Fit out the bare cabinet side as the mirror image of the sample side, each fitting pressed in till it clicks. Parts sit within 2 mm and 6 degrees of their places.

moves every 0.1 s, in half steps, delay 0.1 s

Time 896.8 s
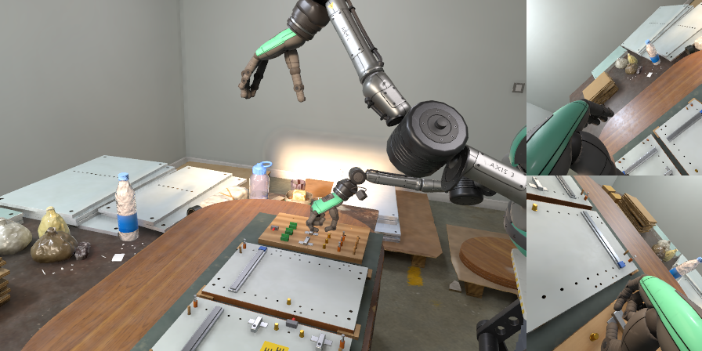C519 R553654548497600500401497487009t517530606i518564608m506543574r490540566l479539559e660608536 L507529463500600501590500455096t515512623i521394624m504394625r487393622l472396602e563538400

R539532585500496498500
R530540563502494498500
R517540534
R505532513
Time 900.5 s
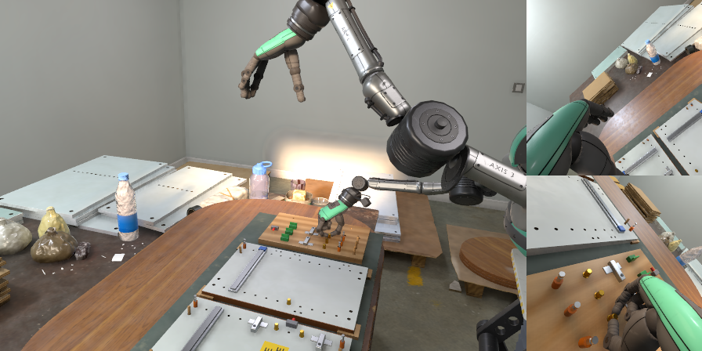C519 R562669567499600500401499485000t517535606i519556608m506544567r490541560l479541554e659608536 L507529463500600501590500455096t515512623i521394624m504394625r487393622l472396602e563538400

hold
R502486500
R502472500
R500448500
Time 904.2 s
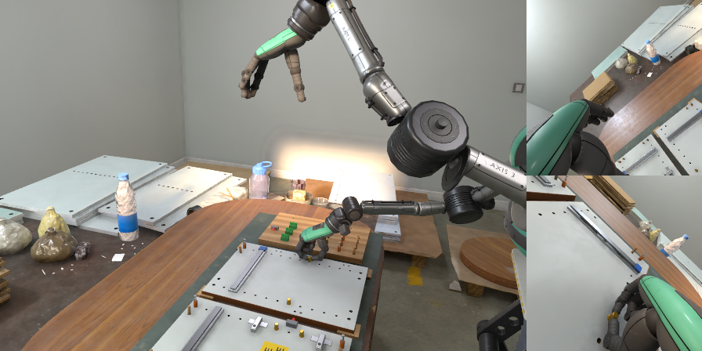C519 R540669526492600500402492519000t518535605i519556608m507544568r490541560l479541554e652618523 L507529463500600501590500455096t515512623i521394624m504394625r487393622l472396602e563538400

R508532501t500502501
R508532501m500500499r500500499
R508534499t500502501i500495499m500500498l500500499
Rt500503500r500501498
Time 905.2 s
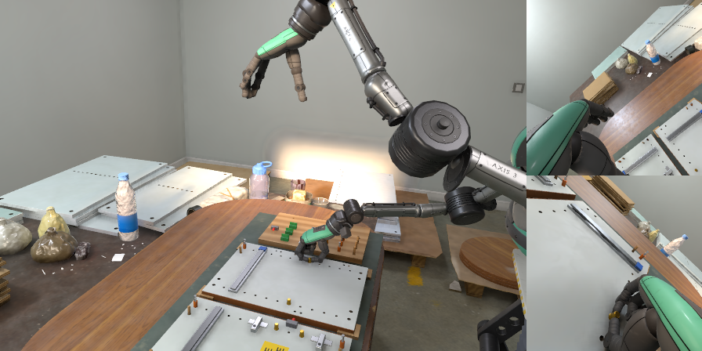C519 R541670526491600500402491519000t517536604i519557606m507545565r490542558l478541552e652618523 L508529463500600501590501456096t515512623i521394624m504394625r487393622l472396602e563538400

R500504502
R500498502t500502500i500496499
R500498500t500501499i500499499
Rt500500499i500501499
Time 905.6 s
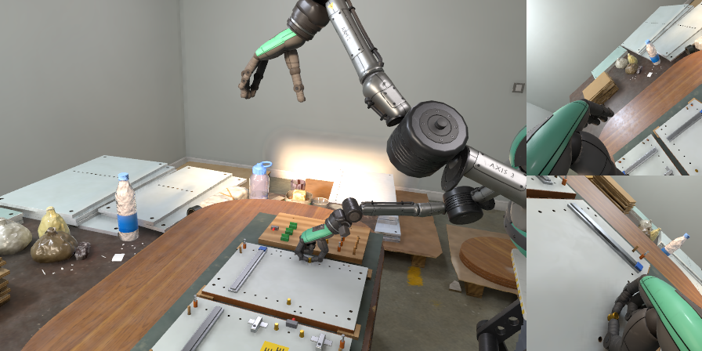C519 R541670526493600500402493519000t517535605i519556607m507545565r490542558l478541552e652618523 L507530463500600501590500455096t515512623i521394624m504394625r487393622l472396602e563538400

Rt500499499i500502499
Rt500498500i500503500
Rt500497500i500503500
Rt500496500i500504500
Rt500498500i499504500m500499503r500500502l500500502
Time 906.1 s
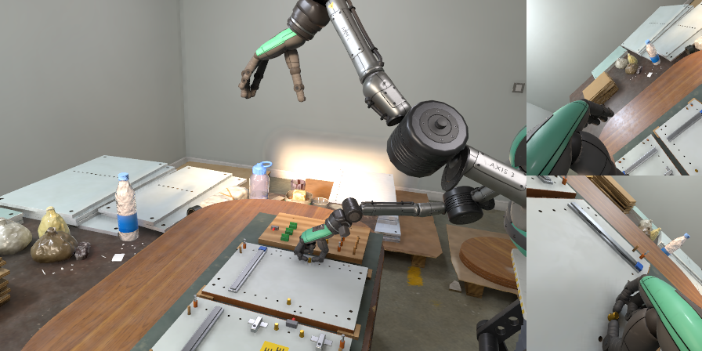C519 R540670526493600500402493519006t517532605i519560607m507545565r490542558l478541552e652618523 L507529463500600501590500455096t515512623i521394624m504394625r487393622l472396602e563538400

Rt500499501m500499505
Ri499502501m500500506r500497504l501499505
Rt501499501m500500506r500498504
R500496500t500499501i500501501r500498504l500500503
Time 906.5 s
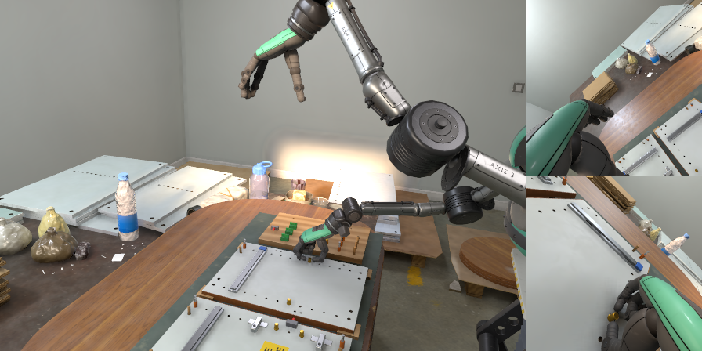C519 R540670526493600500402493519008t517530606i518563608m507544571r490540562l479540557e652618523 L507529463500600501590500455096t515512623i521394624m504394625r487393622l472396602e563538400

R500490500r500500502l500500502
R500482502r500500502
R500472502m500500501
R502456504500498500500r500500502l500499501
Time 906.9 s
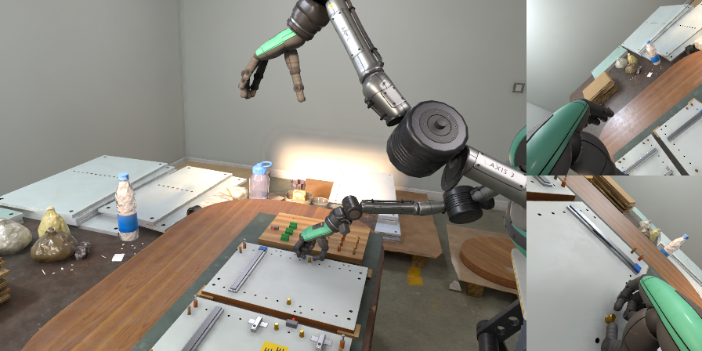C519 R540667526493600500402493519009t517530606i518564608m507544573r490540565l478540558e652617523 L507529463500600501590500455096t515512623i521394624m504394625r487393622l472396602e563538400

R507440513500494498500
R522440541500486496500
R537450566500480496500l501500500
R551470586500476496500
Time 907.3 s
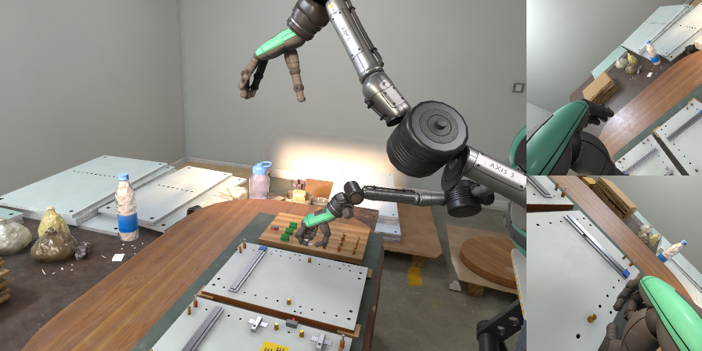C519 R544656533495600500401495511009t517530606i518564608m507544574r490540566l478539559e655613530 L507529463500600501590500455096t515512623i521394624m504394625r487393622l472396602e563538400

R555488592500474496500
R555508592501474494500
R549522586501476494500
R539536566500478496500
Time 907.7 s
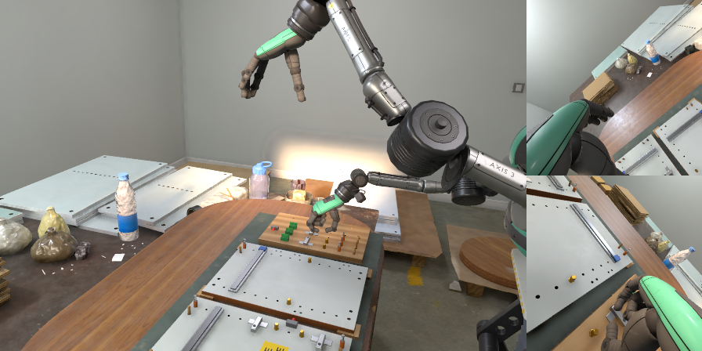C519 R555656551498600500400498493009t517530606i518564608m507544574r490540566l479539559e662608537 L507529463500600501590500455096t515512623i521394624m504394625r487393622l472396602e563538400

R527542547500482498500
R516540524500490498500
R505530507500496498500
R500518498
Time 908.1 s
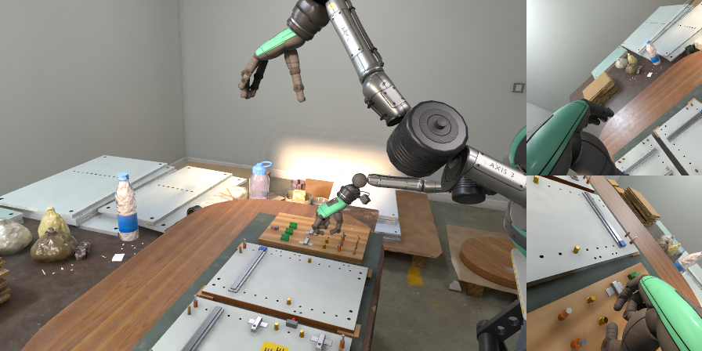C519 R559663558499600500401499485009t517530606i518564608m507544574r490540566l479539559e661608536 L507529463500600501590500456096t515512623i521394624m504394625r487393622l472396602e563538400

R500506498
hold
hold
R500506500
R500512498
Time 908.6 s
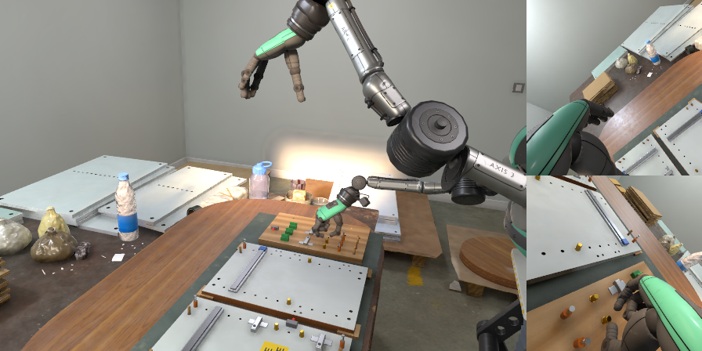C519 R559664557499600500401499485009t517530606i518564608m507544574r490540566l479539559e661608536 L507529463500600501590500455096t515512623i521394624m504394625r487393622l472396602e563538400

R500516498500498500500
R500516500
R500514500
R500510498
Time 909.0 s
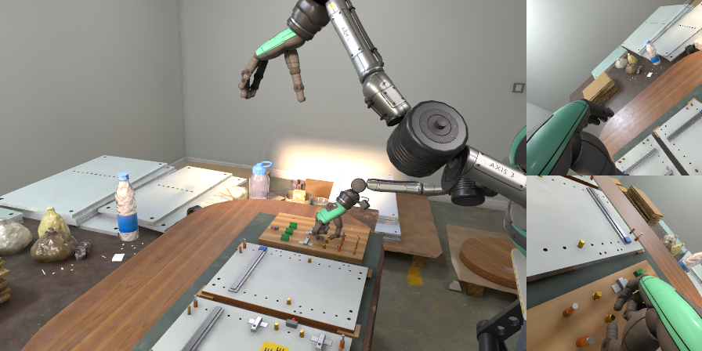C519 R559668558499600500401499484009t517530606i518564608m507544574r490540566l479539559e660609535 L507529463500600501590500455096t515512623i521394624m504394625r487393622l472396602e563538400

hold
R500502500
Rt500503500i500497500
Rt500505500i500495500
